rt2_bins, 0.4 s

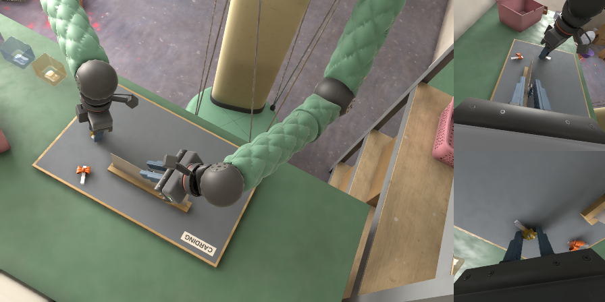R 564 -418 868, 10 -14 -99, 82 58 0, 29. L 684 -239 969, -25 -78 -58, -95 30 0, 18. Camera 1019 -132 1749, -48 7 -87, -15 97 16

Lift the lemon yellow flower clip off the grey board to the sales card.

0 128 128 130 128 128 128 203 128 129 129 128 128 128 214
